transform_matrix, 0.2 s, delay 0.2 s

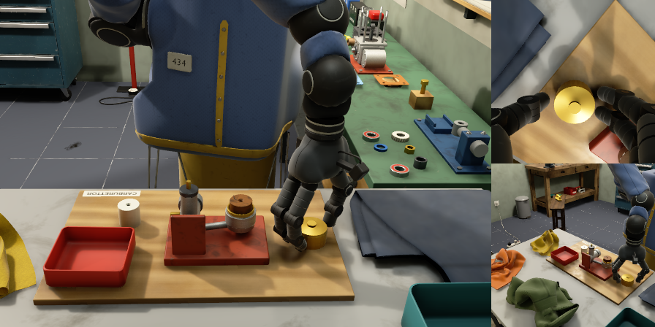R 560 323 42, 0 0 -100, 79 -61 0, 65, tips 0 -45 176, 15 43 178, -15 43 178. Camera 1281 349 563, -85 -17 -49, -22 98 3
matrix: 0.612 0.791 0.004 0.560 0.791 -0.612 0.001 0.323 0.004 0.002 -1.000 0.042; gripper: 0.065; thumb: 0.000 -0.045 0.176; index: 0.015 0.043 0.178; middle: -0.015 0.043 0.178

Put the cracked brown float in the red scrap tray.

matrix: 0.612 0.791 0.004 0.561 0.791 -0.612 0.003 0.323 0.005 0.001 -1.000 0.052; gripper: 0.066; index: 0.015 0.044 0.178
